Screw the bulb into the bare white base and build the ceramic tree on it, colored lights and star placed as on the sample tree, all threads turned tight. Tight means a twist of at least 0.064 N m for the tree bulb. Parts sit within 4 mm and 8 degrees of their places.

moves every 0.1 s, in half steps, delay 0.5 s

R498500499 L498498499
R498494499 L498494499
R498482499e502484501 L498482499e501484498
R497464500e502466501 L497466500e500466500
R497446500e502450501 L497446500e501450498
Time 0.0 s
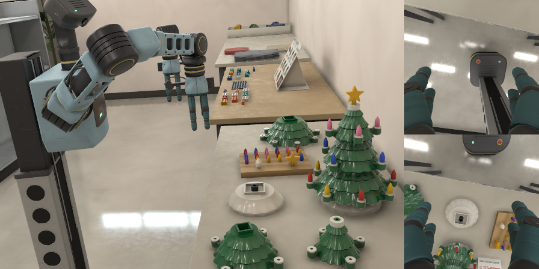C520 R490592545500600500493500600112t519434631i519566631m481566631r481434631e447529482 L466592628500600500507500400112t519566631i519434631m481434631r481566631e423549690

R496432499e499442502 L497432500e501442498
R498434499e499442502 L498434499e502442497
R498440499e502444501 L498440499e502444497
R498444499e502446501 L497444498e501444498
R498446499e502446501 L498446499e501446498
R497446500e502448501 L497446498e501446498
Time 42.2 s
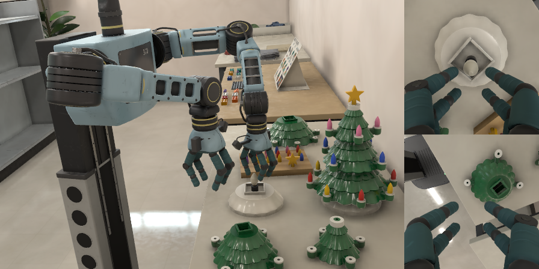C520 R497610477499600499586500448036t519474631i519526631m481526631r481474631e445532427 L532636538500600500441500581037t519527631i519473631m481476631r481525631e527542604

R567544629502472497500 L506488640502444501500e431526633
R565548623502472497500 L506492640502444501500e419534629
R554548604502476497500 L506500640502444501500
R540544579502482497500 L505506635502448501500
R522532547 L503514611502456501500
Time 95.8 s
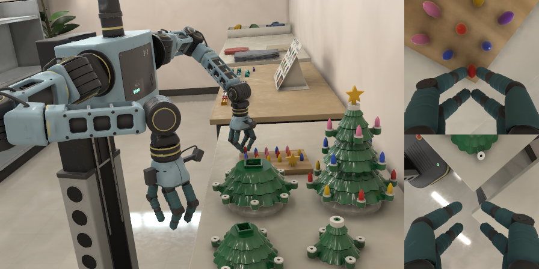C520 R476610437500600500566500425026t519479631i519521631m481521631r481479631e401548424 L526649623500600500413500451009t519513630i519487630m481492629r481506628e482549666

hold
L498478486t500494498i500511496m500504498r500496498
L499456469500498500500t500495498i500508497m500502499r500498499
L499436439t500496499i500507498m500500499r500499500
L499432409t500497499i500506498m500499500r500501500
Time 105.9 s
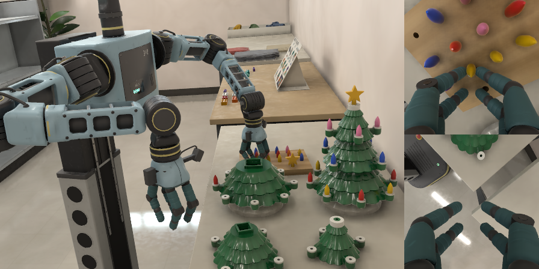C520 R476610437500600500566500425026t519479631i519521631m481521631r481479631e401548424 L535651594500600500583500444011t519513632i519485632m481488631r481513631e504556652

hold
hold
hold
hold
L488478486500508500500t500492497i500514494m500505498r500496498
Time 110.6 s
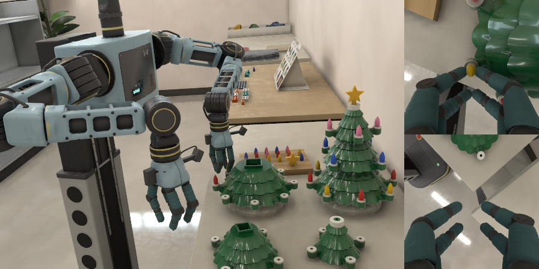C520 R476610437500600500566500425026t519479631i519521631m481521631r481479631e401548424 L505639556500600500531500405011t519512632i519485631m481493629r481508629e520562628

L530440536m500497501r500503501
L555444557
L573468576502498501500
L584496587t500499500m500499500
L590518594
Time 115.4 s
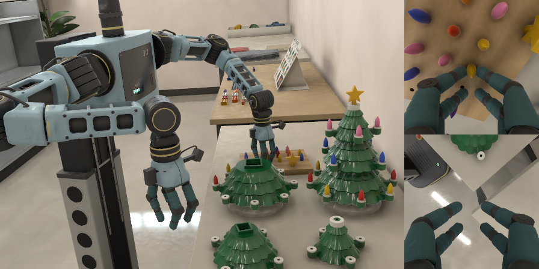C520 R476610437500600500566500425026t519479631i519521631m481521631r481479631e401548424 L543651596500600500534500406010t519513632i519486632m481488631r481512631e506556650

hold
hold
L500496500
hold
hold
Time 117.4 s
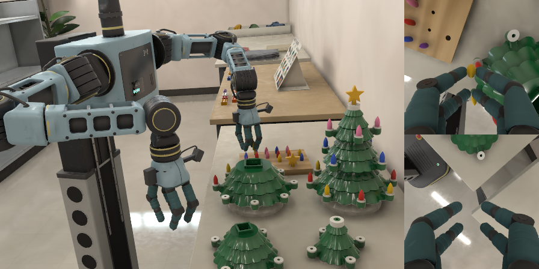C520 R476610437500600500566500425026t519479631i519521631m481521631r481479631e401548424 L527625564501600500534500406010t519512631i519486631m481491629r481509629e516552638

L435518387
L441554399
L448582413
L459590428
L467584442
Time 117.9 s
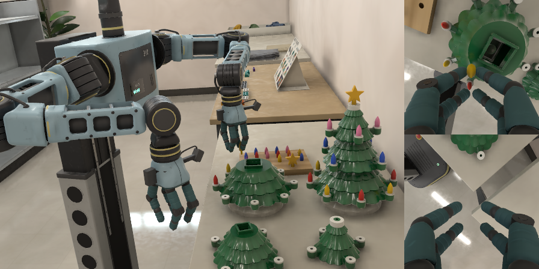C520 R476610437500600500566500425026t519479631i519521631m481521631r481479631e401548424 L514615540501600500533500406010t519512631i519486631m481490629r481509629e526550615

L476562462
L485542476
L493522490498502499500
hold
hold
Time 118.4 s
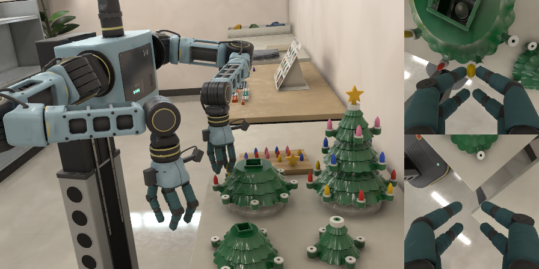C520 R476610437500600500566500425026t519479631i519521631m481521631r481479631e401548424 L503625520500600501533501405010t519512631i519486631m481490629r481509629e525557592

hold
hold
hold
hold
L499500504
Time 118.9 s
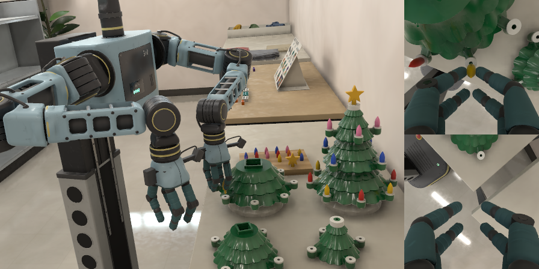C520 R476610437500600500566500425026t519479631i519521631m481521631r481479631e401548424 L500633514500600500532500405010t519512631i519486631m481490629r481509629e523562585

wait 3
L499506504i500508497m500501500r500499500
L498512503t500493498i500513495m500506498r500494498
L498520503t500490496i500517493m500510496r500490496
L498524503
L498524503
L498522503m500507497
hold
L500508503
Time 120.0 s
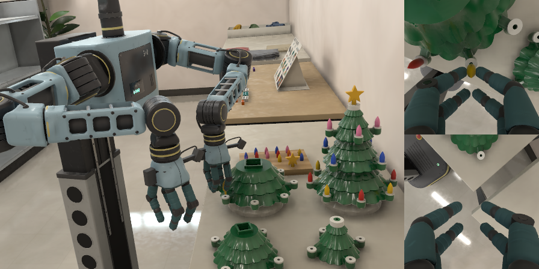C520 R476610437500600500566500425026t519479631i519521631m481521631r481479631e401548424 L500634514500600500532500405009t519512631i519487631m481491629r481508629e523562586

hold
hold
hold
Lt500492497i500512495m500505497r500495497
L499500502500502500500t500497499i500504498m500502499r500498499
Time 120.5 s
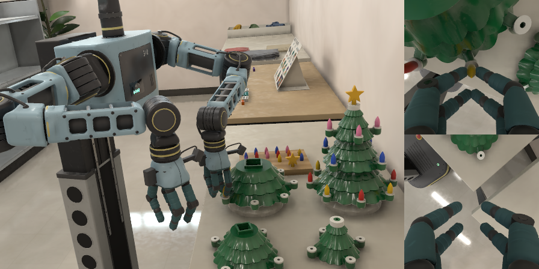C520 R476610437500600500566500425026t519479631i519521631m481521631r481479631e401548424 L500639515500600500532500405008t519512631i519487631m481494628r481506628e522564585

Lt500501500i500499500m500499500r500501500
L499498502500500500500t500503500i500497500m500497500r500503500
L498490503t500505500i500495500m500495500r500505500
L499478504t500507500i500494500m500492502r500508502
L506454515500502500500t500505500i500497500m500492502r500509502
L517434531500508500500t500502500m500493502
L530418556500516500500r500505501
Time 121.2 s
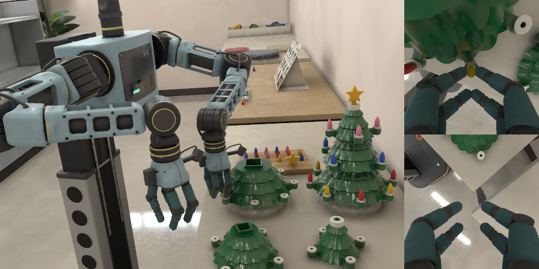C520 R476610437500600500566500425026t519479631i519521631m481521631r481479631e401548424 L500639515500600500531500405010t519512631i519486631m481493629r481506628e522565585

L545412580500524500500e524436587
L561420602500532500500e518442612
L569436618500538500500e507448629
L576458628502542501500m500499500
L579478634502542501500
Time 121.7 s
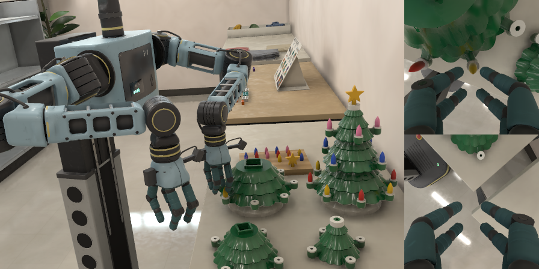C520 R476611437500600500566500425026t519479631i519521631m481521631r481479631e401548424 L501634516500600500530500405022t519519631i519481631m481484630r481516630e523562588

L579500634502542501500
L580520632502542501500
L579538631503542500500
L577550630503542500500
L577556627501540498500
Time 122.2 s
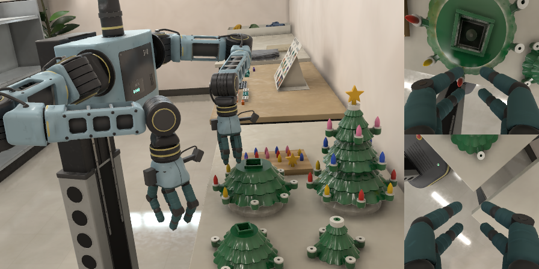C520 R476610437500600500566500425026t519479631i519521631m481521631r481479631e401548424 L514619538501600499507499400022t519519631i519481631m481482631r481518631e525550616

L577560627501540498500
L578562625501540498500
L576562624501540498500
L576560624501540498500
L574558620501538498500e477500527
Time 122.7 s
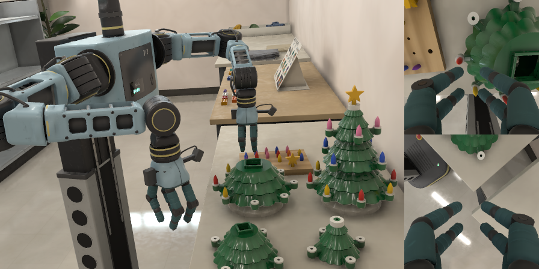C520 R476610437500600500566500425026t519479631i519521631m481521631r481479631e400548424 L529623560500600499481499402022t519519631i519481631m481481631r481518631e519550635

L564550604501534498500
L552538583500526497500
L531524551500516497500
hold
L504504511501504498500
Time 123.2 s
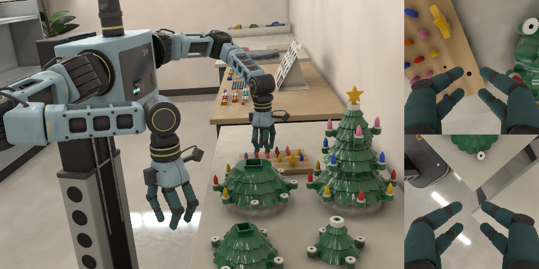C520 R476610437500600500566500425026t519479631i519521631m481521631r481479631e401548424 L544635585499600500455499411022t519519631i519481631m481481631r481518631e510552647

hold
hold
hold
hold
hold
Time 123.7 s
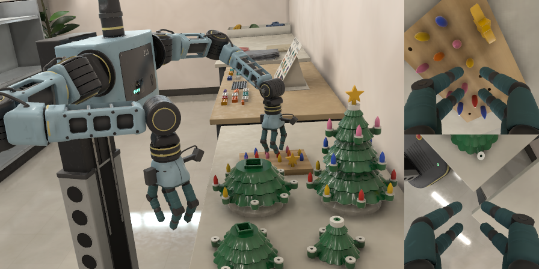C520 R476610437500600500566500425026t519479631i519521631m481521631r481479631e401548424 L554643600500600499441499419022t519519631i519481631m481481631r481518631e507552650

hold
L497498498
hold
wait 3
L499514502
L499528502
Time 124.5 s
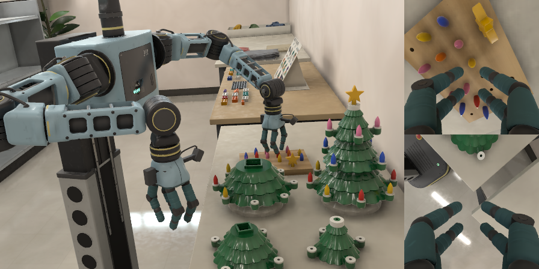C520 R476610437500600500566500425026t519479631i519521631m481521631r481479631e401548424 L554643600500600500440500420022t519519631i519481631m481481631r481518631e507552650

L499536502
L499538502
L499532502
L499524502
L499514502
hold
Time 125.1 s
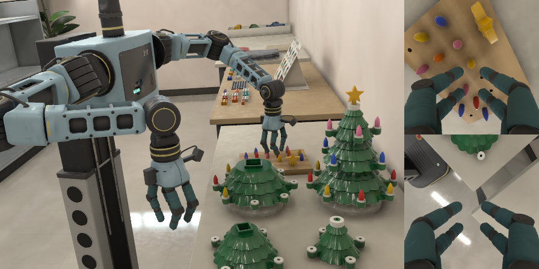C520 R476610437500600500566500425026t519479631i519521631m481521631r481479631e401548424 L554645600500600500440500420022t519519631i519481631m481481631r481518631e508553649

hold
hold
hold
Lt500495500i500505500m500504500r500496500
L500500500500502500500
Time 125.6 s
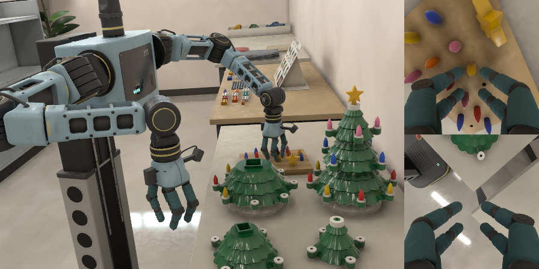C520 R476610437500600500566500425026t519479631i519521631m481521631r481479631e401548424 L554651600500600500440500420022t519519631i519481631m481481631r481518631e509555647

Lt500495500i500505500m500504500
L498500499500500500500t500495500i500505500m500504500r500496500
L497498500i500504500m500504500r500496500
L497496500500500500500t500499499i500502499m500501500r500501500
L499488502t500496498i500508497m500504498r500496498
L499478502500500500500t500492496i500513494m500509496r500491496
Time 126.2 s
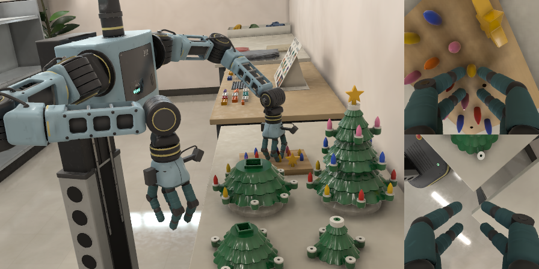C520 R476610437500600500566500425026t519479631i519521631m481521631r481479631e401548424 L554651600500600500440500420014t519515631i519484631m481484631r481515631e509555647

L499466502500498500500t500490496i500516493m500512495r500487495
L497460500r500490496
L497468500
hold
hold
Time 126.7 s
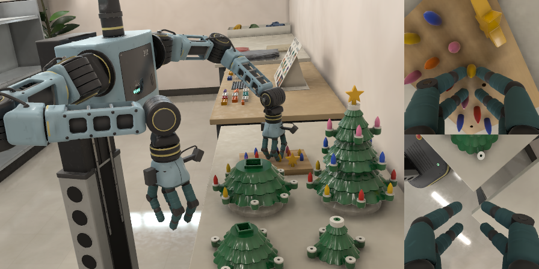C520 R476610437500600500566500425026t519479631i519521631m481521631r481479631e401548424 L554650600500600500440500420009t519512631i519487631m481490629r481510629e509555648

hold
L499498502
hold
hold
hold
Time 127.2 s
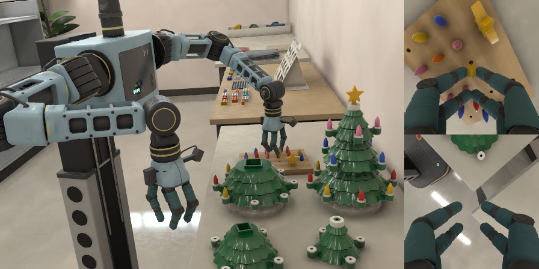C520 R476610437500600500566500425026t519479631i519521631m481521631r481479631e401548424 L554645600500600500440500420008t519512630i519487631m481494628r481506628e508553649

L497478488500506500500t500493498i500512496m500503499r500497499
L495456471500512500500t500494498i500510496m500501499r500499499
L492440441500526500500t500495498i500508497m500499500r500501500
L488438413500536500500t500496499i500507498r500502501
L485446388500546500500i500506498m500498501
L485458375500552500500t499497499r500502501e552492432
L482470368500556500500i500506498m500498501e556496417
L482478368500556500500r500502501e555496409
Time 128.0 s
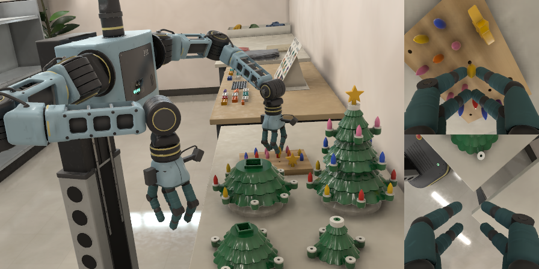C520 R476610437500600500566500425026t519479631i519521631m481521631r481479631e401548424 L554642598500600500438500421009t519512631i519487631m481493628r481506628e508552649

L486492381498550499500t500497499i500505498
L488506400498540499500
L489514431497528500500m500499500
L492514458497518500500
L495510481
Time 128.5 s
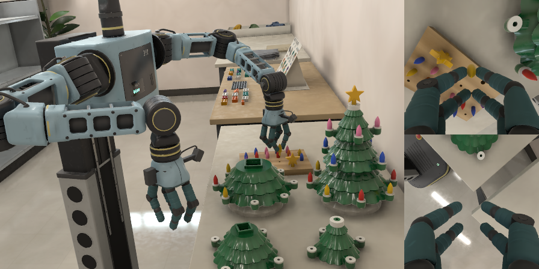C520 R476610437500600500566500425026t519479631i519521631m481521631r481479631e401548424 L552632577500600500418500443010t518513631i519487631m481491629r481509629e516551640

L498504493r500501500
hold
hold
hold
hold
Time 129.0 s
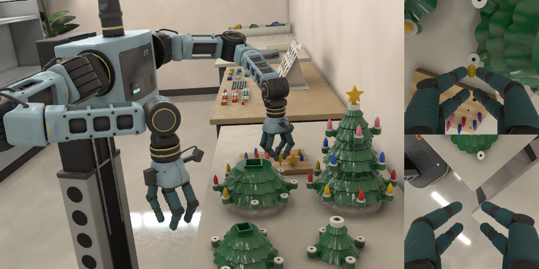C520 R476611437500600500566500425026t519479631i519521631m481521631r481479631e400548424 L550633559500600500406500467010t518513631i519486631m481490629r481510630e522552626

hold
L499500504
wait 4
L499506502t500495498i499509496m500504499r500496498
L499514502t500491497i499514494m500508497r500491496
L499522502t500490496i499515493m500510496r500490495
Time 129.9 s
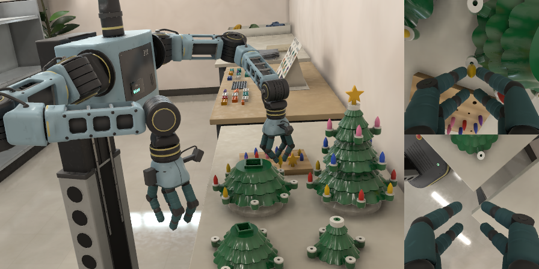C520 R476610437500600500566500425026t519479631i519521631m481521631r481479631e400548424 L550634558500600499405500468010t518513631i519486631m481490629r481511630e523552625

L499524502i499515494r500492497
L499524502501500498500i499516493
L499520502i499515493
Li499515493
Li499515494
L499502502i499515494
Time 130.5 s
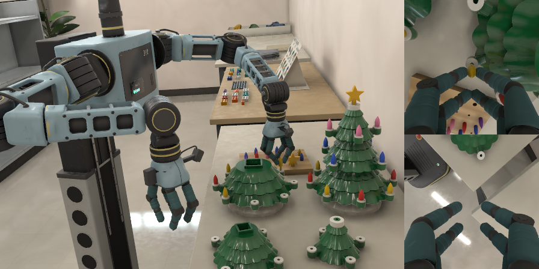C520 R476610437500600500566500425026t519479631i519521631m481521631r481479631e400548424 L550636558500600499405500468008t518512631i519487631m481494628r481506628e523553625

Li499515494
Li498515493
Li498515493
Lt500493497i499512495m500505498r500495498
Lt500498499i500504499m500502499r500498499
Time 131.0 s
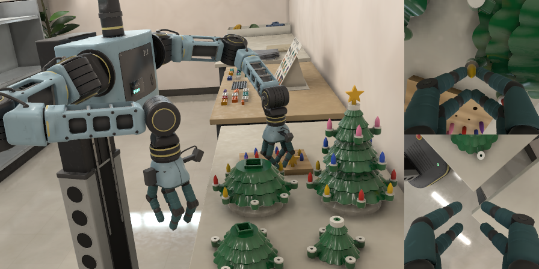C520 R476610437500600500566500425026t519479631i519521631m481521631r481479631e400548424 L550639558500600500405500468008t518512631i519487631m481494628r481506628e523555624

L499500502500502500500t500501500i500499500m500499500r500501500
Lt500503500i500497500m500497500r500503500
L498498503500500500500t500505500i500495500m500495500r500505500
L498490503t500506500i500494500m500492501r500508501
L499478504t500504500i500497500m500492502r500508502
L502456507499498502500m500493502r500507502
L507438518r500505502
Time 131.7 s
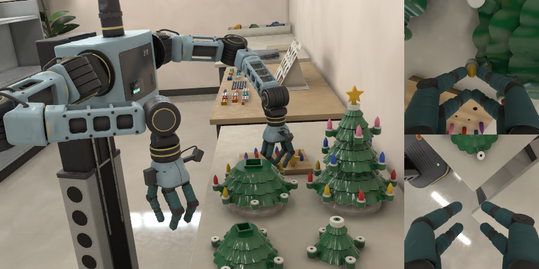C520 R476610437500600500566500425026t519479631i519521631m481521631r481479631e400548424 L550639558501600500405501468010t518513631i519486631m481493628r481507628e523555624

L520438546500494500500m500497501
L536452578500490500500
L549474603500486500500
L557494619500484500500r500501500
L562508626500484500500
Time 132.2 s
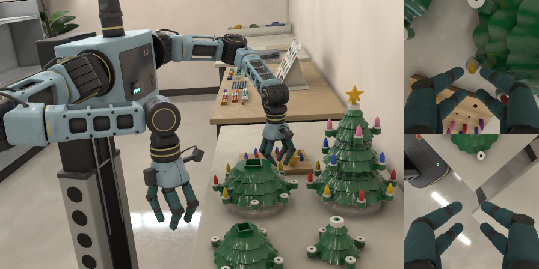C520 R476610437500600500566500425026t519479631i519521631m481521631r481479631e400548424 L550636558500600500405500468022t518519631i519481631m481484630r481515630e523554625

L561516627500484500500
L561524627502484501500e475500536
L560532626503484500500e485504523
L557546619501484498500
L553558611501484498500
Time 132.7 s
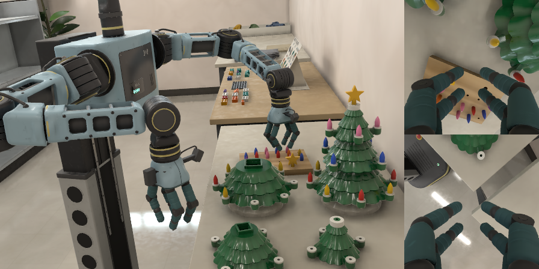C520 R476610437500600500566500425026t519479631i519521631m481521631r481479631e400548424 L557628572500600499408500462022t518519631i519481631m481482631r481518631e518550635

L544558591501488498500
L532552570501490498500
L517536543
hold
hold
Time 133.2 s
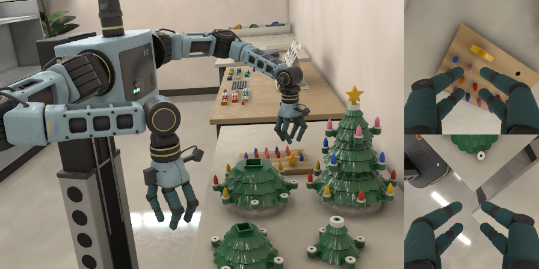C520 R476610437500600500566500425026t519479631i519521631m481521631r481479631e400548424 L569634597499600500412499452022t518519631i519481631m481482631r481519631e514551642

hold
hold
hold
hold
hold
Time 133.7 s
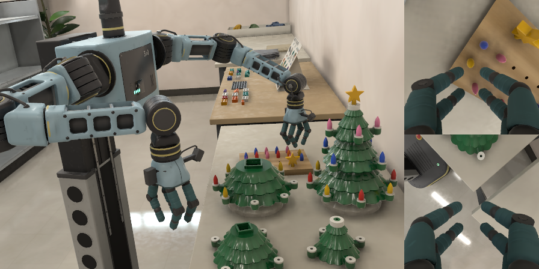C520 R476610437500600500566500425026t519479631i519521631m481521631r481479631e400549424 L576643610500600500416499446022t518519631i519481631m481482631r481519631e514555642

L498498499
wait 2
L500508500
L500518500
L500532500
L500538500
L499538502
L500530500
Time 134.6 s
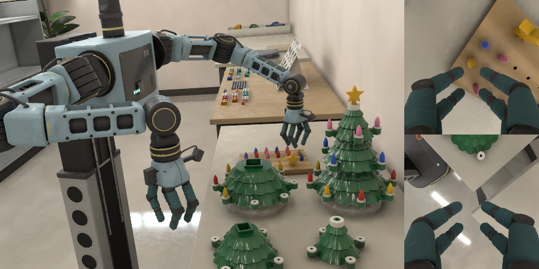C520 R476610437500600500566500425026t519479631i519521631m481521631r481479631e400549424 L576643610500600500416500446022t518519631i519481631m481482631r481519631e514555642

hold
L497508500
hold
hold
hold
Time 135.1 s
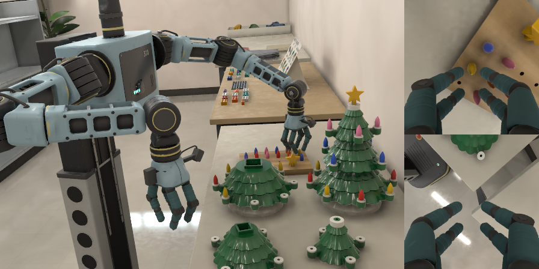C520 R476610437500600500566500425026t519479631i519521631m481521631r481479631e400549424 L576649610500600500416500446022t518519631i519481631m481482631r481519631e515558639

L499498502500502500500t500495500i500505500m500504500r500495500
hold
Lt500495500i500505500m500504500r500495500
L497498500t500495500i500505500m500504500r500495500
Lm500504500r500496500
Lt500498499i500504498m500503499r500497499
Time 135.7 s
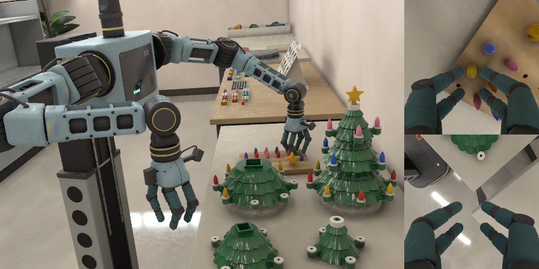C520 R476610437500600500566500425026t519479631i519521631m481521631r481479631e400549424 L576651610500600500416500446022t518519631i519481631m481482631r481519631e515559638

L497488500t500495498i500510496m500507497r500492497
L497478500t500492496i500515493m500512495r500488494
L499464502500498500500m500510495
L497460500t500490496i500515494m500509496r500492496
L499468502
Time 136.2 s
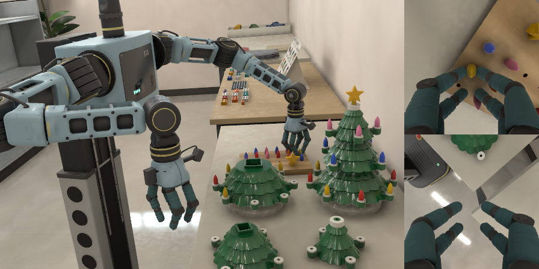C520 R476610437500600500566500425026t519479631i519521631m481521631r481479631e400549424 L576651610500600500415500447011t518513631i519486632m481487631r481512631e515559639

L498480499m500507497
L499490502500500500500
hold
hold
hold
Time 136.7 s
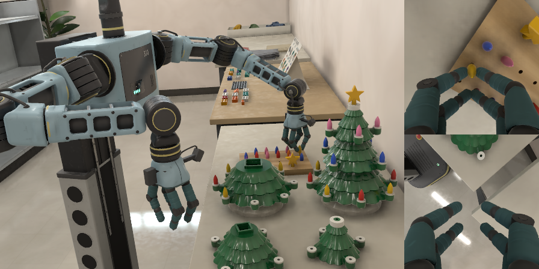C520 R476610437500600500566500425026t519479631i519521631m481521631r481479631e400549424 L576647610500600500415500447008t518513630i519488631m481494628r481506628e514557640

L491480483500490500500t500493497i500512495m500504498r500495498
L482460461500476500500t500494498i500510496m500502499r500498499
L469442426500458500500t500495499i500508497m500501500r500499500
L458436397500442500500t500496499i500507498m500500501r500500501e509472492
L449438376500428500500i500506498m500500501r500501501e516476479
L446446363500420500500m500499500e525480464
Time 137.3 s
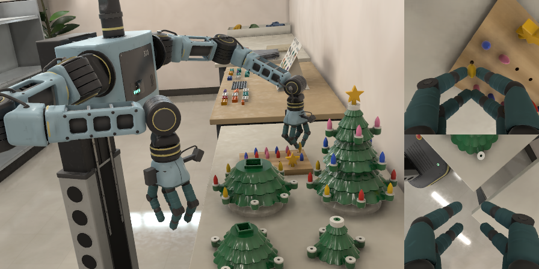C520 R476610437500600500566500425026t519479631i519521631m481521631r481479631e400549424 L576644610500600500415500447008t518512630i519488631m481494628r481506628e514556641

L445456357499416502500t500496499i500505498e532488449
Re503502500 L446464353499414502500t500497499m500499500r500501500e536492437
L446468350499414502500e540496422
L447470349499412502500e538496414
L450468348500412500500
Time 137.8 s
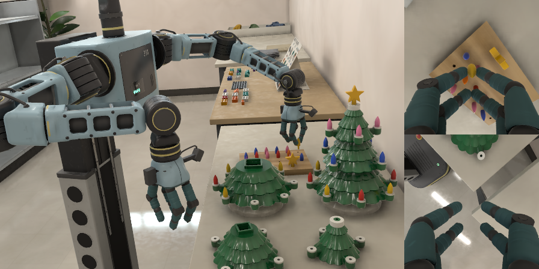C520 R476610437500600500566500425026t519479631i519521631m481521631r481479631e401548424 L570635596501600500434501425009t518513631i519487631m481492629r481507629e515552641

L450470348498412499500
L451470350498412499500
L453472351498412499500i500504499m500499500
L455476352497414500500
L458484354497416500500
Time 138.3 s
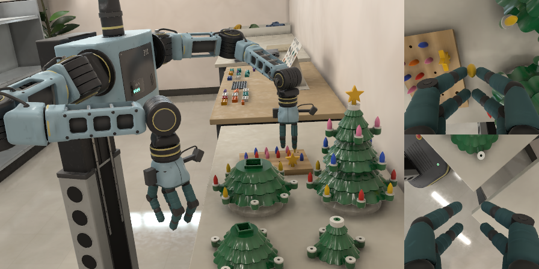C520 R476610437500600500566500425026t519479631i519521631m481521631r481479631e401548424 L560627567500600500486500401010t518513631i519487631m481491629r481508630e521550629

L460514364497420500500
L464546376498426499500
L470564394498436499500
L477564415498448499500
L484548442498462499500
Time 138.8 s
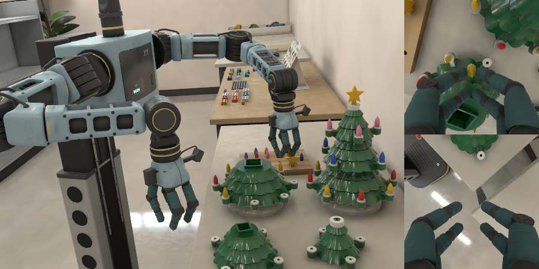C520 R476610437500600500566500425026t519479631i519521631m481521631r481479631e400548424 L552622536500600501545500411010t518513631i519487631m481491629r481508630e527550607

L490532464498476499500
L495518484
hold
hold
hold
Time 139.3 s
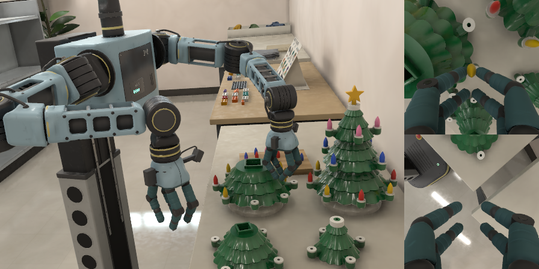C520 R476611437500600500566500425026t519479631i519521631m481521631r481479631e400548424 L545629512499600501581501442010t518513631i519487631m481490629r481508630e524556583

L498500503498500499500
hold
hold
hold
L499506502t500496499i500507498m500502500r500499500
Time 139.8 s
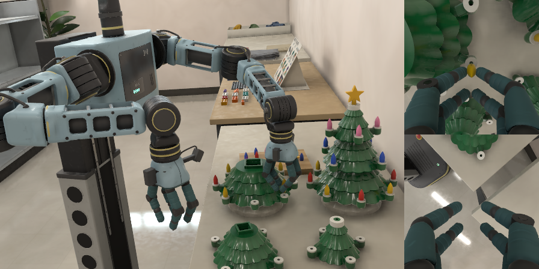C520 R476610437500600500566500425026t519479631i519521631m481521631r481479631e400548424 L544633507500600500587500451010t518513631i519487631m481490629r481508630e521558577

L499514502t500493497i500512495m500507497r500494497
L499522502t500490496i500516493m500510496r500490496
L499524502m500509496r500491496
L498522503i500516493
L498520503t500490496
hold
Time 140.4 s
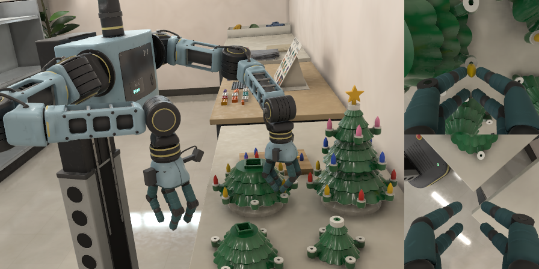C520 R476610437500600500566500425026t519479631i519521631m481521631r481479631e400548424 L544634507500600500587500451010t518513631i519487631m481490629r481508630e521558578

hold
L499502502
hold
hold
hold
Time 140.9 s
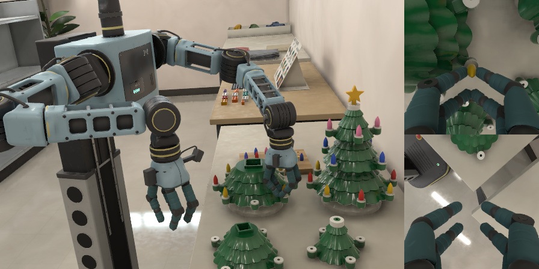C520 R476610437500600500566500425026t519479631i519521631m481521631r481479631e400548424 L544638507500600500587500451008t518512631i519488631m481493628r481505629e520561577

Lt500495498i500508497m500504498r500496498
L499500502500502500500t500501500i500501500m500499500r500499500
Lt500502500i500498500m500498500r500502500
L499498502500500500500t500504500i500496500m500496500r500504500
L499490502t500506500i500494500m500494501r500509501
L499478504m500492501r500510501
L501456516t500503500i500497500m500493502r500508502
L501436531500498500500r500505501
